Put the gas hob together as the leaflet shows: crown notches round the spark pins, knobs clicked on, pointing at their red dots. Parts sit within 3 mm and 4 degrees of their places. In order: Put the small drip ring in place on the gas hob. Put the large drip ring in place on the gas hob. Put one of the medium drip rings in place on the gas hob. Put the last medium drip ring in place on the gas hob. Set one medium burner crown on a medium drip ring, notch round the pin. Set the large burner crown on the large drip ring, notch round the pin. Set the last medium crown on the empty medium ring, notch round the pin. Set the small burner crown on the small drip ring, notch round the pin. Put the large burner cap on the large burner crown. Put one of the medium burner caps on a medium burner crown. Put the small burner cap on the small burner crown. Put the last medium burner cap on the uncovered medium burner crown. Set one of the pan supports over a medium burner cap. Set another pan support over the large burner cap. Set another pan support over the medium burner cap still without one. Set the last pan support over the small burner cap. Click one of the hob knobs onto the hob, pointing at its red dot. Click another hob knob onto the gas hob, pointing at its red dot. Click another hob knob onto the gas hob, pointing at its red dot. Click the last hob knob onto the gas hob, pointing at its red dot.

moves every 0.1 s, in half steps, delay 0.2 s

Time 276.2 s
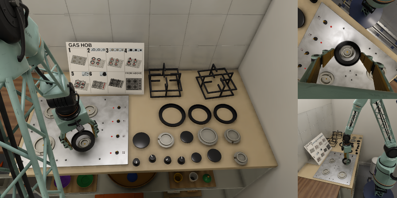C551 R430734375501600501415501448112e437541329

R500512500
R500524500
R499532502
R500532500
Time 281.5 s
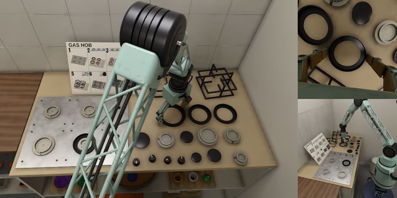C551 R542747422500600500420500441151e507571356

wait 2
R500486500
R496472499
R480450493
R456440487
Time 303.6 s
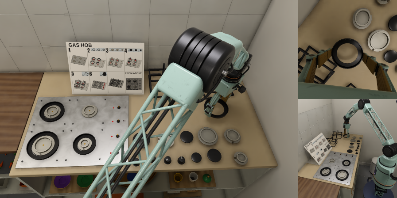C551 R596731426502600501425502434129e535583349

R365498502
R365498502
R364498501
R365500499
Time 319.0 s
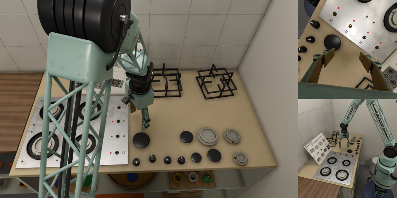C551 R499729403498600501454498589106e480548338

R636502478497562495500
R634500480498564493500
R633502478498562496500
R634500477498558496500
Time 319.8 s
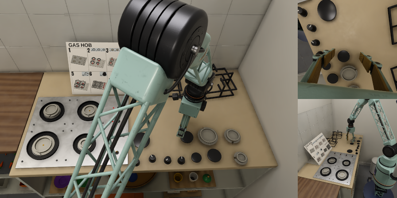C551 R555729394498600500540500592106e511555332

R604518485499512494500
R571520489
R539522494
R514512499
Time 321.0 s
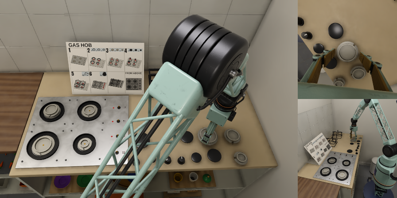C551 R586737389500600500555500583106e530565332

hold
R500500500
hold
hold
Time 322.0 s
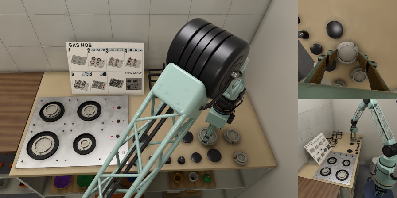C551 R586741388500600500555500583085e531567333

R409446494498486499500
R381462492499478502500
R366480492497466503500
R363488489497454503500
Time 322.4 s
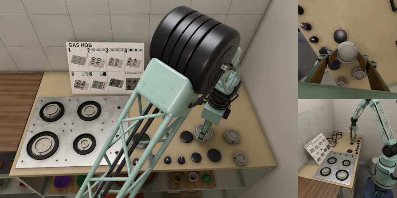C551 R575730388501600501551498586085e521557328

R363496489497444503500
R363498489496438505500
R364500491498436506500
R364500491498436506500
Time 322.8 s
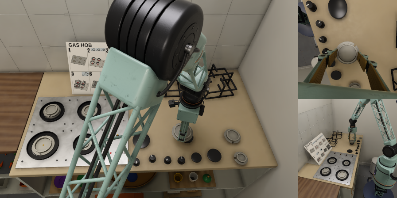C551 R547727386503600501522498598085e504548326

R363500489498434506500
R361500491498434506500
R363500492498434506500
R363500489498434506500
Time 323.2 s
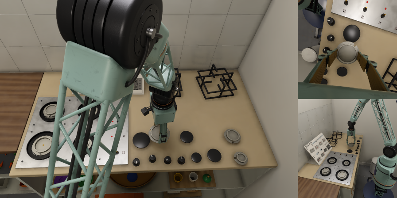C551 R518727383503600501475500597085e488543326

R364500491498434506500
R363500489499434504500
R363500489498436506500
R361500491498434506500
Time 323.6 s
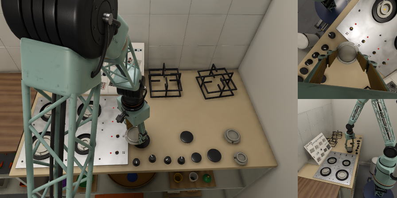C551 R489727381503600500433502574085e472539326

R366500492499436507500
R367500491499436507500
R370500490498438506500
R369500492498438506500
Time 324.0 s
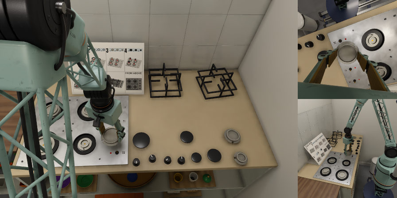C551 R461727379503600500406503535085e455538325

R369500492498438506500
R367500491498436506500
R364500491498440506500
R363500492498444506500
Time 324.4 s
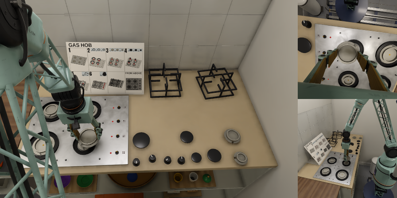C551 R434727377503600501401503490085e440537323

R361500491496452507500
R361502491496462507500
R371506492499474507500
R383514493499484507500
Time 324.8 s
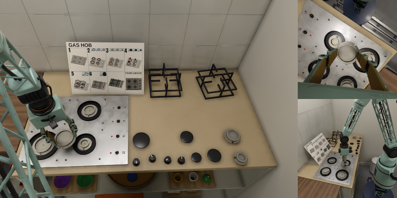C551 R405727375503600501412503452085e424539322

R419522494
R454526498
R483520499
hold
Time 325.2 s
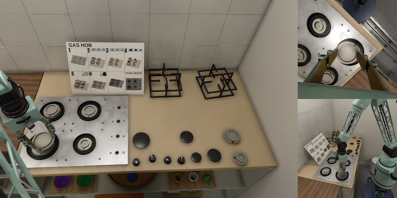C551 R382730373503600500419502441085e410542322

hold
hold
R500508500
R500516500501498498500
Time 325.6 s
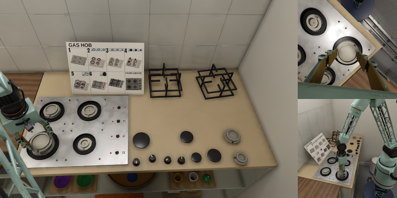C551 R380732373500600500419500441085e409544325

R499520502
R500520500
R500518500
R500512500
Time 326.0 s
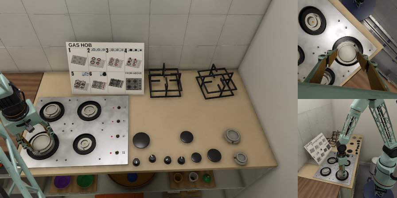C551 R380735373500600500420500440085e407545326

R500504500
hold
R500502500500500500500
hold
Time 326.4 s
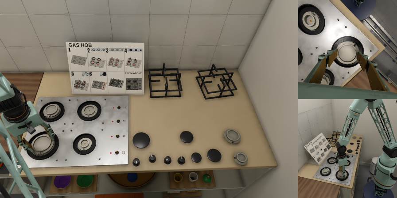C551 R380738373500600500420500440085e406547329

hold
R500502500500500500513
hold
hold
R499500502
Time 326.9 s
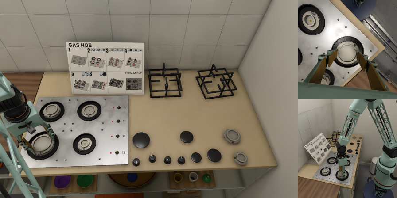C551 R380738373500600500420500440087e406547329

R500498500
R500496500
R500488500
R502478501500500500488
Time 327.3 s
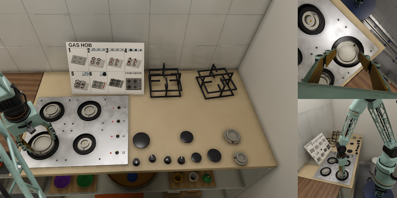C551 R380738373500600500420500440098e406547329

R513470500
R528468500
R560474503
R591480506500502500500
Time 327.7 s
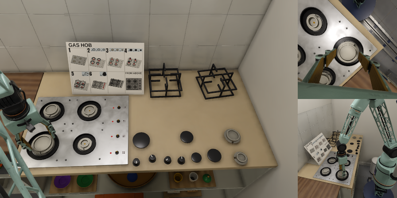C551 R382733373500600500420500440091e409544326

R619488508500504500500
R629492508500506497500
R633496509500508497500
R634500508500508497500
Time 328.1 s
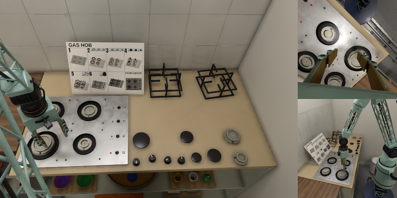C551 R402729374498600500419499442086e421540324

R636500509499510494500
R634500508501512493500
R634500508501512493500
R637500508501512493500
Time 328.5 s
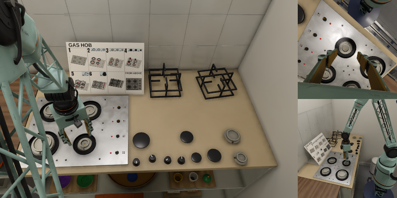C551 R430729377497600500415498447086e438538325

R634502511499512494500
R636502509498514493500
R636500509499514492500
R634500508499512492500
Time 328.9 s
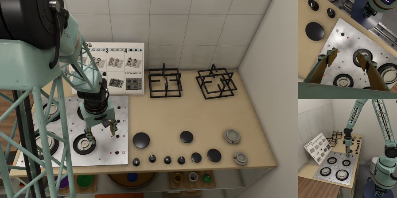C551 R458729379497600500411497455086e455538326

R637500508501512493500
R636502509501512493500
R634502508498514493500
R636500509498514493500
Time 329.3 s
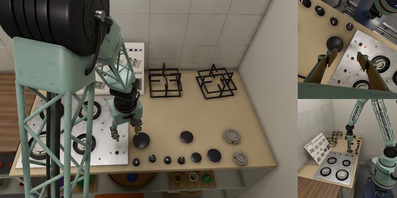C551 R486728381497600500407497463086e471540326

R636502509501512493500
R634500508501512493500
R636502509498512493500
R636502509498512493500
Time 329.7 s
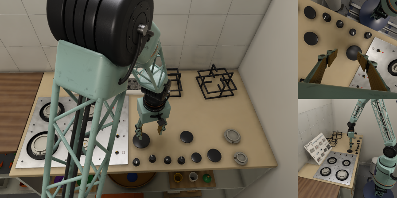C551 R514728382497600501404497472086e487543327

R636502509499512494500
R636500509501514493500
R636502509501514493500
R634502511499512494500
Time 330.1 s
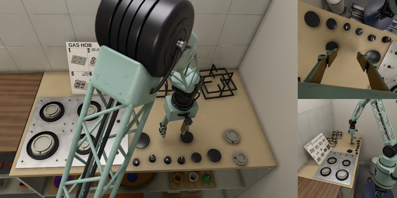C551 R542728384497600500402497481086e502548327

R637502511499512494500
R636502509499512494500
R634500511501512493500
R636504512499510494500
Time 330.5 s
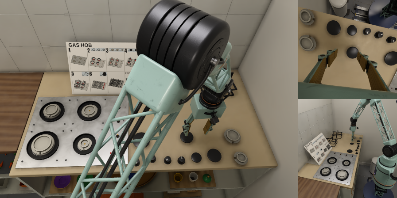C551 R570728386498600500401498490086e517555328

R634506511501506496500
R633510509501506496500
R621514508
R603518508
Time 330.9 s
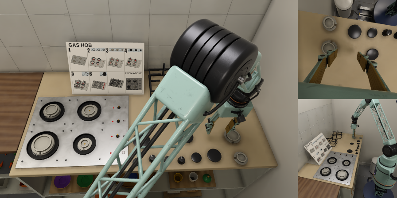C551 R598729388497600499400497496086e533565328

R570522507
R539520504
R516514503
hold
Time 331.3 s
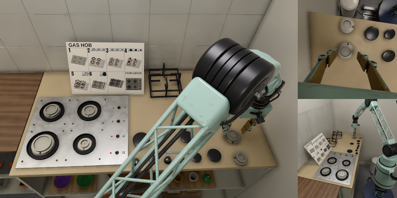C551 R617732389497600499400497497086e546576330

R499500502501500496500
R499500502
hold
R502504501
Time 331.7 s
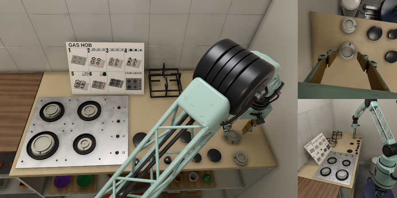C551 R618733390500600500400500497086e546577330

R500514500
R503526500
R503534500
R501534498500500500474
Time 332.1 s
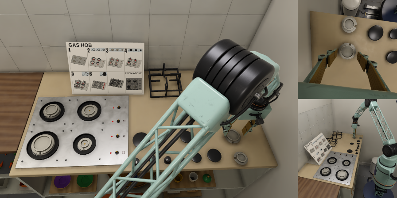C551 R618735390500600500400500497086e546577330

R500522500
R500508500
hold
hold
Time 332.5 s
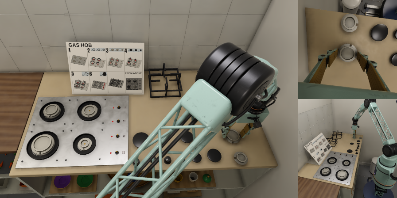C551 R618741390500600500400500497080e549580332

hold
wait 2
R500486500
R494470501
R472450505
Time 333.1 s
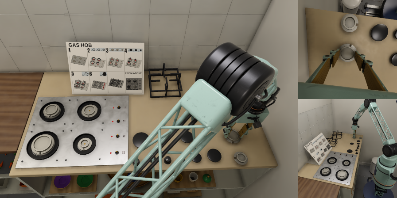C551 R618741390500600500400500497065e549580332

R444442511
R409448518
R381462523499498502500
R368480527499496502500
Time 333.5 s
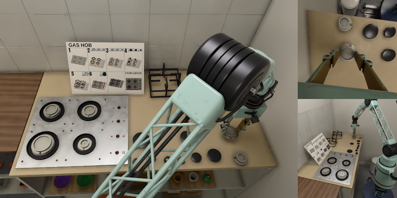C551 R610731391501600501400501497065e542573330

R366488526497494503500
R366496526499494504500
R363500526498494506500
R363500526499494504500
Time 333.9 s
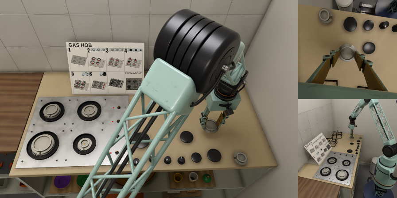C551 R583726396502600500400502494065e525562332

R363500526499494504500
R363498526501494506500
R365500528501494506500
R365500528501494506500
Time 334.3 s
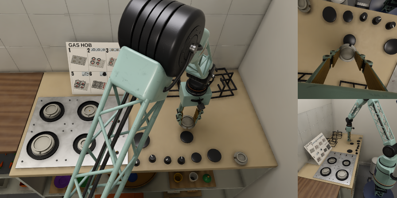C551 R554726402503600500401503490065e509556335

R365502528501494506500
R365500528499492504500
R365500528499492504500
R363500526501494506500
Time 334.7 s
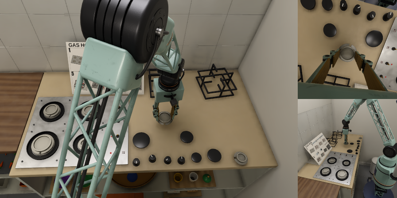C551 R526727407502600500401502486065e494552338

R365502528501494506500
R363500526501494506500
R362500528501494506500
R363500529501494506500
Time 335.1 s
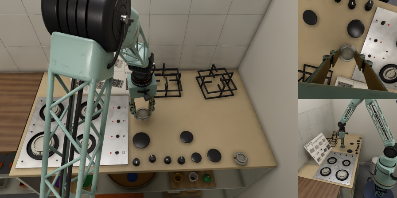C551 R497726412502600500402502481065e478550341

R363502529499494504500
R363502529499494504500
R362500528502494504500
R363500526
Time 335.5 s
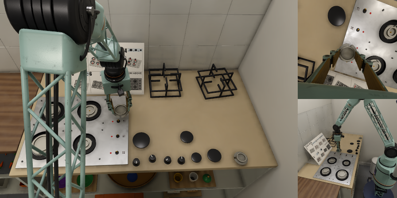C551 R468727418502600499403502477065e462550344

R366502526501496506500
R377508525
R394516524501498506500
R429524516
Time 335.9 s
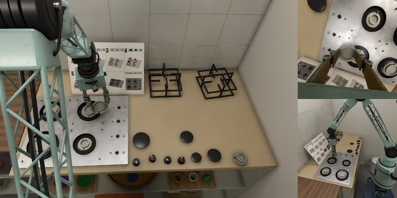C551 R440727423502600500404502474065e446551347

R464526509
R489520504
hold
hold
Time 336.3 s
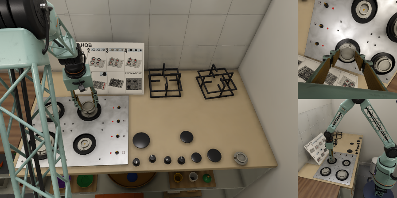C551 R427731425501600500404501473065e437555351

hold
R500508500
R500516500
R502520501
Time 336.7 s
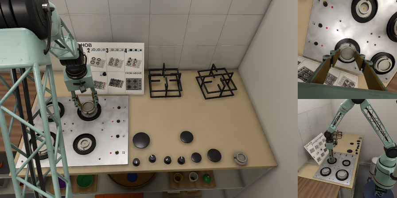C551 R428732425500600500404500473065e438555352

R502520501
R500518500
R500514500
R500506500
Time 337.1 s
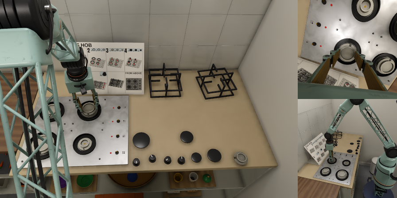C551 R428736425500600500404500473065e437557354

hold
hold
R499502502500502500513
R499500502
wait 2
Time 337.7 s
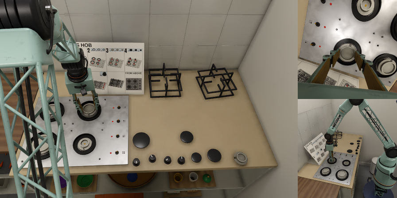C551 R428737425500600500403500474065e437558355

hold
R500496500
R500486500
R503476500500500500490
